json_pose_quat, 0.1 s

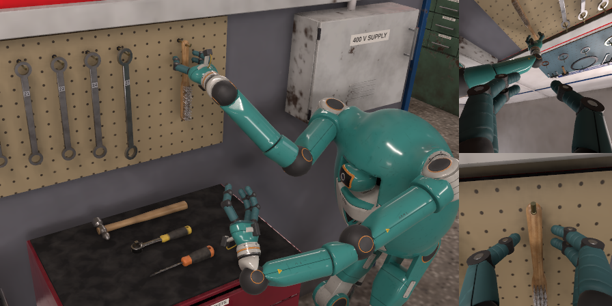R 521 -437 491, -2 -99 14, -100 2 -2, 49, tips 0 -34 145, 12 33 146, -12 33 146. L 605 -3 267, -25 -75 61, 86 11 49, 49, tips 0 34 145, 12 -32 147, -12 -33 147. Camera 1299 978 1007, -50 -73 -46, -84 54 4
{"right": {"position": [0.521, -0.437, 0.491], "rotation": [0.535, 0.454, -0.471, 0.534], "gripper": 0.049, "thumb": [0.000, -0.034, 0.145], "index": [0.012, 0.033, 0.146], "middle": [-0.012, 0.033, 0.146]}, "left": {"position": [0.605, -0.003, 0.267], "rotation": [0.734, 0.423, 0.126, -0.516], "gripper": 0.049, "thumb": [0.000, 0.034, 0.145], "index": [0.012, -0.032, 0.147], "middle": [-0.012, -0.033, 0.147]}}

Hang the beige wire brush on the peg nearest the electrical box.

{"left": {"gripper": 0.050, "index": [0.012, -0.033, 0.147]}}
